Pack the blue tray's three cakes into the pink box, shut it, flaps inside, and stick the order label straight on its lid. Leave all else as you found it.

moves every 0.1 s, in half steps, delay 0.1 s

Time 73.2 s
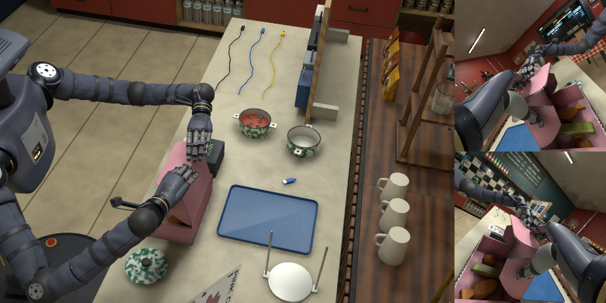C544 R470771494528576558532435569093t514492624i521600625m504600626r488600622l472600605e390789423 L478771527497577436505564576090t513506625i521400625m504401625r488405622l473408608e426780615

R457530513493500473500t501504501i500498500 L454532508493500473500t503495501
R459532513492500475500t502504501 L456534509495500474500
R461534512494500478500 L460536508496500476500
R466532509493500479500t503504502m500499500 L467534505495502480500
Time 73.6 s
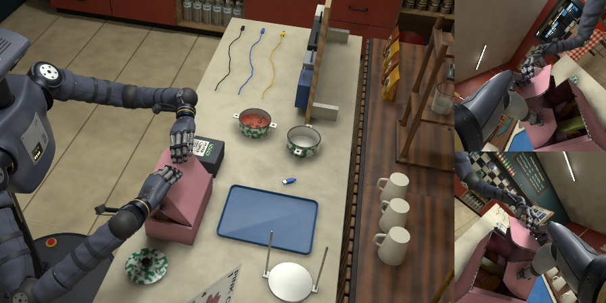C544 R462776496541573555520434572092t513493624i521599625m504600625r488600622l472600605e379796419 L470776529511573432516566573088t514504625i521402625m504402625r488405622l473409608e417790624

R480520505496500486500t503504502 L481522503497502489500t502499500i499501500m500500501
Rt503505501 L494510500t502500500
Rt503505501m500500499 Lt502501500i499500500
Ri500501500
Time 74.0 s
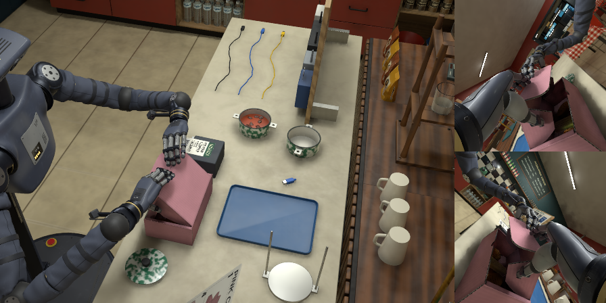C544 R457780497549570553514434574090t514494625i521599625m504599625r488600622l472600605e373799419 L466780530517569430523566571088t515505625i521402625m503402626r488405622l473409608e412795627

Lt501500500i500499500
Lt501498501i500500501m501501500
Rm500500501 Lt501496501i500501501
Ri500499501 Lt501494502i500503501
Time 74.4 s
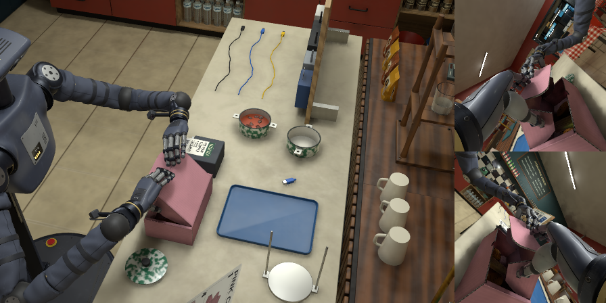C544 R458780497549570553514434574090t515495625i521600625m504599624r488600622l472600605e373799419 L466780530517569430523566571091t515507624i521400626m504402626r488405622l473408608e412795627

R500496494499500504500t502496500i500502501m500506501r500506500l500504498 L500500500505496504500t500497501i500502500l500498499
R494486478495504509500t502494499i500504500m500507500 L501496504514488516500t500501500i500500499m499500500l500499500
R488482455491510516500t501494498i500506498r500505500l500504498e488454461 L502492509522482527500t500502499i500499500m500499500r500499500l500499500
R480492430487512525500t500496499i500504499 L502490509523480529500
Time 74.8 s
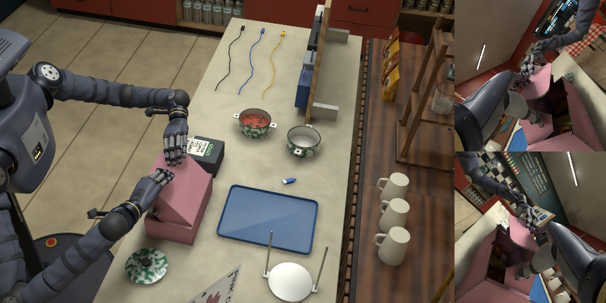C544 R457778494546573550518437576096t517490624i521603625m504606625r488606622l472603603e373797417 L465780530515575436513563577093t514507625i521398625m503400626r488405622l473409608e413793628

R477504413483514531500t499499500 L500490508522478531500
R476512408481516530500t498500500 L498492508524478532500
R479526419481516532500m500499500 L496492505524478532500i498504501m500503500e520446512
R488552445479518538500i499497501 L495492503522478531500i498504501
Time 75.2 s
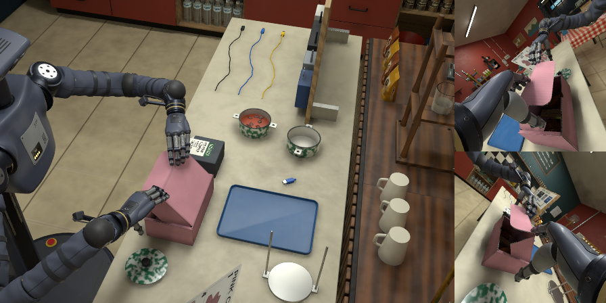C544 R451780475534587535539453579096t516488623i522609623m504608625r487607622l472604602e365784406 L464778533505588452487548587094t515508624i522397625m504400626r488405622l473408608e416783632

R498570477480518536500 L494492500523480529500i498504501
R505574505485512525500 L495494503525480530500i498505501
R508568523490506514500 L495494503524478532500i498506501
R506550522i500503499 L494494498524478532500i497506501
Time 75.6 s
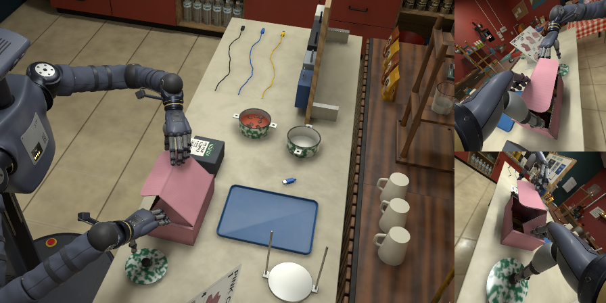C544 R449793470517596522555472579096t515488623i521603625m504607625r487607622l472604602e365781404 L462776533492594466468530590094t515508624i522397625m503400625r488405622l473409608e421773632

R503532513498502501500 L494494492523480529500m501501501
R498526501 L493494488522482527500
R497524497 L489498472517486519500
L486504444509492507500
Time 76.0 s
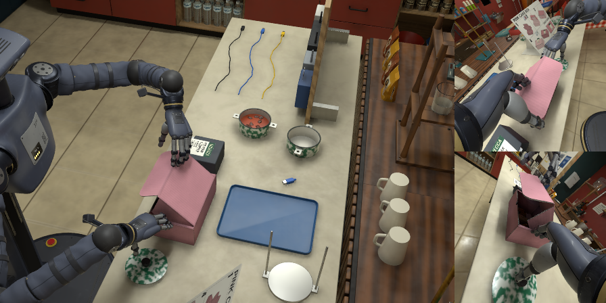C544 R450802472515597520558475578096t515488623i520607624m504606625r487607622l472604602e365784406 L460774532474594480448504585091t515508624i520403626m504401626r488405622l473409608e426765627

Ri501498501 L485510421503498497500i499498500
Ri501497501 L484512415500500492500i500497500
Ri501496501 L483510419500500492500i501497500
Ri501495502 L486506432500500494500
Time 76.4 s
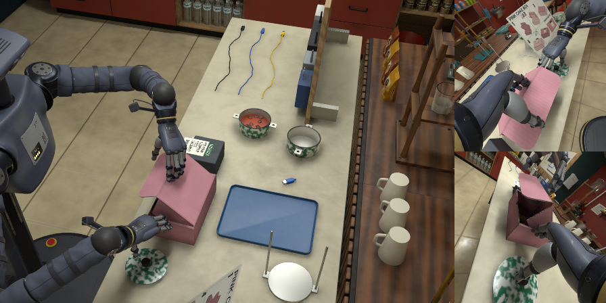C544 R449802472516597521557474578096t515488623i521609623m504606625r487607622l472604602e364784405 L457775516477596482446503584092t515508624i518401626m504401626r488405622l473409608e431763616

L491504450499500496500i502500500
Ri501493503 L496502476499500498500
L500500494
Ri501493503 Li502497499
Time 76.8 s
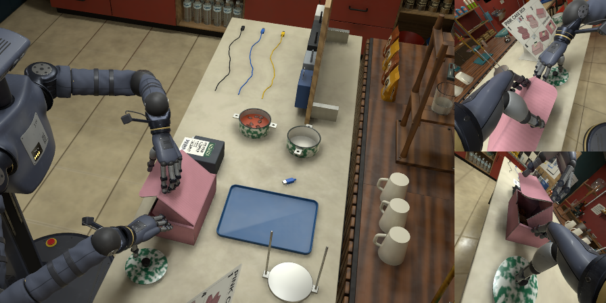C544 R450802472516596521557474578096t515488623i521609623m504606625r487607622l472604602e364784405 L455776507480596481446505584091t515508624i519402626m504401626r488405622l473409608e433763608

Ri501493503
R499506502i501493502 Li502496498
R501492504497502503500 Li502496498
R504484507i501492503 Li502496498
